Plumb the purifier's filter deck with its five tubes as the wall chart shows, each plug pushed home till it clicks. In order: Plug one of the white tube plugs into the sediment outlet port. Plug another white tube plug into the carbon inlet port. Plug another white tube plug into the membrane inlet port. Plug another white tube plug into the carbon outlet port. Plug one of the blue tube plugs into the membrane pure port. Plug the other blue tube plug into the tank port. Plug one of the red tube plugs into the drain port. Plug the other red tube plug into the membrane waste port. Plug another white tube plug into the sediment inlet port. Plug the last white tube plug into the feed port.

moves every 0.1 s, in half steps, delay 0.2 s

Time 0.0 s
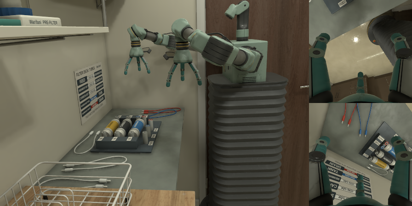C515 R473559657500600500495500400142t500418647i571541647m429541647e533520689 L533560552500600500506500600142t500582647i571459647m429459647e560521491

R505498503 L504498502
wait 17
Rt500501500i499500500m501500500 Lt500499500i499501500m501500500
Rt500509500i492496500m508496500 Lt500491500i492505500m508505500
Rt500512500i490494500m510494500 Lt500488500i490506500m510506500
Rt500511500i491494500m509494500 Lt500489500i490505500m510506500
Rt500508499i491495499m509495499 Lt500492500i491505500m509505500
Rt500506500i491495500m509495500 Lt500494500i490505500m510506500
Rt500505500i491495500m509495500 Lt500495500i490506500m510506500
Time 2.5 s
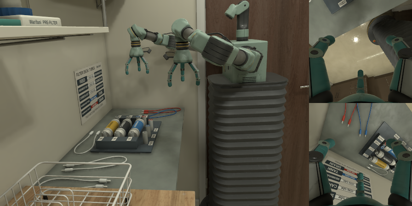C515 R473559657500600500495500400122t500431647i560534647m440534647e533520689 L533560552500600500506500600122t500569647i560465647m440466647e560521491

Rt500506500i490494500m510494500 Lt500495500i491506500m509505500
Rt500507500i490494500m510494500 Lt500493500i490506500m510506500
Rt500508500i490494500m510494500 Lt500492500i490506500m510506500
Rt500508500i490494497m510494497 Lt500492500i490506498m510506498
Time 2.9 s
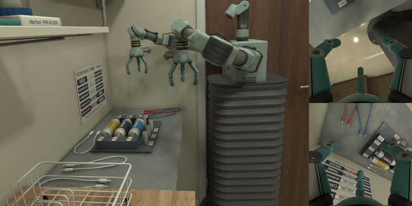C515 R473559657500600500495500400102t500438647i550529647m450529647e533520689 L533560552500600500506500600102t500563647i549471647m451472647e560521491

Rt500508500i490494494m510494494 Lt500492500i490506493m510506493
Rt500508500i490494490m510494490 Lt500491500i490506489m510506489
Rt500509500i489494489m511494489 Lt500492499i489506488m511506488
Rt500512493i490494492m510494492 Lt500489493i490505492m510505492
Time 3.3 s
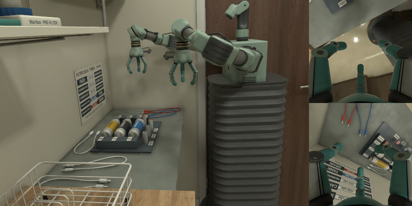C515 R473559657500600500495500400072t500449647i535520643m465520643e533520689 L533560552500600500506500600071t500551647i535480642m465480642e560521491

Rt500512490i491495496m509495496 Lt500488489i491505496m509505496
Rt500512487i498499498m502499498 Lt500487488i497502499m503502499
Rt500511492i497498499m503498499 Lt500488492i497502500m503502500
Rt500508496 Lt500491496
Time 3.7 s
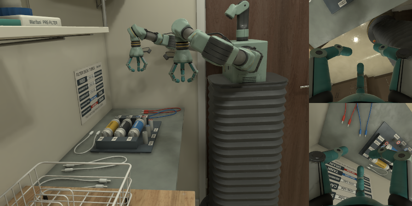C515 R473559657500600500495500400047t500462641i524514633m476514633e533520689 L533560552500600500506500600047t500539641i524486633m476486633e560521491

Rt500506499 Lt500494499
Rt500496503i498499499m502499499 Lt500505503i497502499m503502499
Rt500498501i493496497m507496497 Lt500502501i493504496m507504496
Rt500502499i500500501m500500501 Lt500498499i501500500m499500500
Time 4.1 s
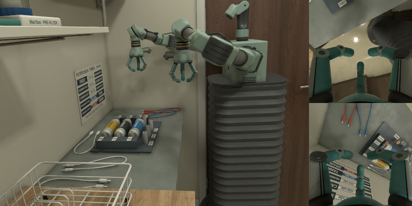C515 R473559657500600500495500400035t500473633i521512632m479512632e533520689 L533560552500600500506500600034t500526633i521488633m479488633e560521491

Rt500505498 Lt500494498i502499501m498499501
Ri503502502m497502502 Lt500496499
hold
hold
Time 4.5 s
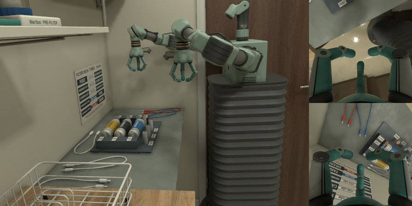C515 R473559657500600500495500400031t500474633i520511632m480511632e533520689 L533560552500600500506500600031t500526633i520489632m481489632e560521491

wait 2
L503496504
R507496504 L504494505
hold
L504494505
R507496504 L504496505
R505496503
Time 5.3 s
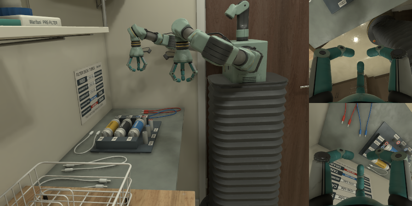C515 R473559657500600500495500400032t500475633i521512633m479512633e533520690 L533560553500600500506500600031t500524633i521488632m480488632e560520491

hold
hold
hold
B503503500
B512510500
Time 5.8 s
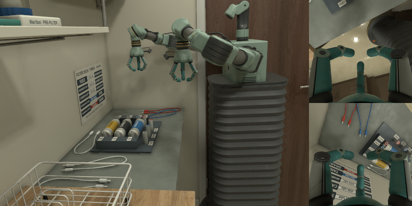C515 R473559658500600500495500400032t500475633i521512633m479512633e533520690 L533559553500600500506500600031t500524633i521488632m480488632e560520491

B522519500
B532528501
B539534501
B544539501
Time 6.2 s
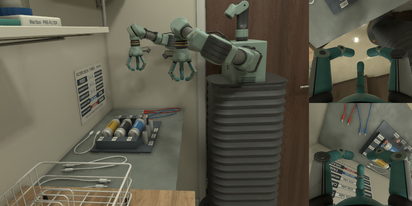C515 R470558656500600500495500400032t500475633i521512633m479512633e528520686 L530558551500600499506501600031t500524633i521488632m480488632e555520488

B546540501
B545539501
B541535500
B534530500
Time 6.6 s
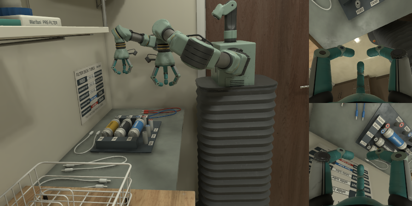C515 R446560636501600500495501400032t500475633i521512633m479512633e505520667 L507560532501600500505500600031t500524633i521488632m480488632e532520469

B525522500
B515513501
hold
hold
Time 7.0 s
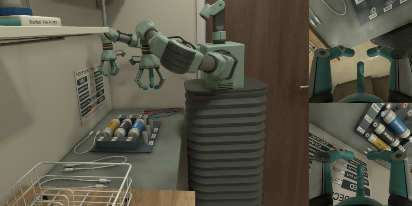C515 R434559626501600501495501400032t500475633i521512633m479512633e495520661 L495560522500600500505500600031t500524633i521488632m480488632e522520461

hold
hold
hold
hold
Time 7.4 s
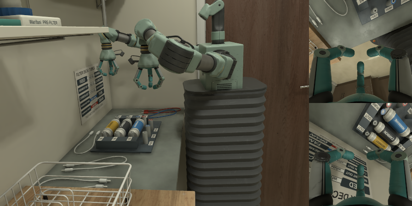C515 R434558627500600500495500400032t500475633i521512633m479512633e493520659 L495559522500600500505500600031t500524633i521488632m480488632e521520460

hold
hold
hold
hold
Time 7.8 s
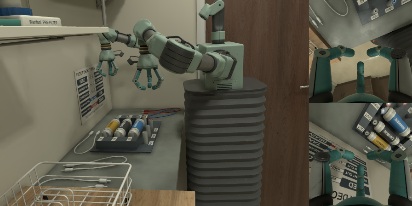C515 R433559625501600500495500400032t500475633i521512633m479512633e493520658 L493560521500600500505500600031t500524633i521488632m480488632e521520460

hold
hold
hold
R504498502 L492506498501492503500
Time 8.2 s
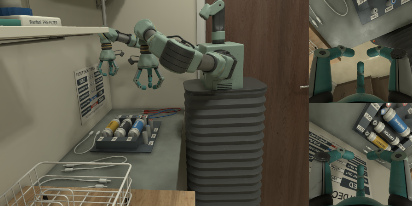C515 R433559626500600500495500400032t500475633i521512633m479512633e493520658 L494559521500600500505500600031t500524633i521488632m480488632e521520460

L482514495501482507500
L467524490503472513500
L455530484503464515500
L441538479504458518500
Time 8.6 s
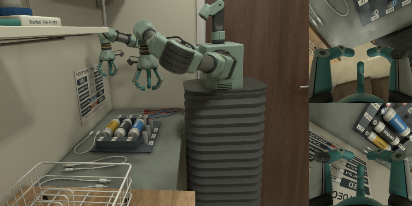C515 R433559626500600500495500400032t500475633i521512633m479512633e493520658 L493560521499600500502500600031t500524633i521488632m480488632e521521459

L433542477506456519500
L424548473508454520500
L418550472510454521500
L413552469511454519500
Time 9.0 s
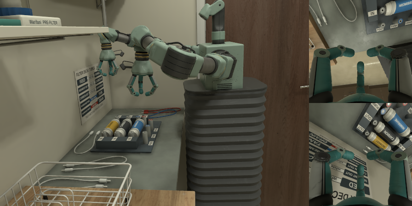C515 R433559626500600500495500400032t500475633i521512633m479512633e493520658 L484566518491600502482497598031t500524633i521488632m479488632e522526457

L408554469511456519500
L405556467513456518500
L401560465513456518500
L399562464515456519500
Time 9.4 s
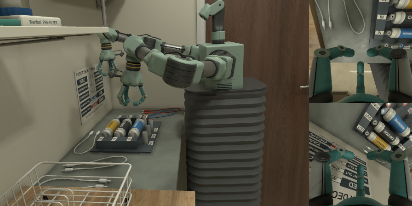C515 R433559626500600500495500400032t500475633i521512633m479512633e493520658 L470574513480598504459488590031t500524633i521488632m479488632e522533456

L396564462515456519500
L396566462517456520500
L394568462518456518500
L393570463520458519500
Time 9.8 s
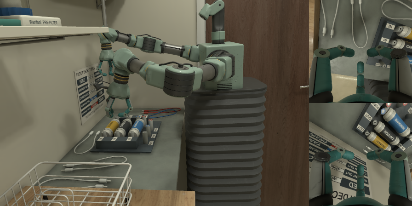C515 R433559626500600500495500400032t500475633i521512633m479512633e493520659 L454584508471595505440477577031t500524633i521488632m479488632e521540456

L393570463520458519500
L395572464521458520500
L397572465522458518500
L400574467525460517500
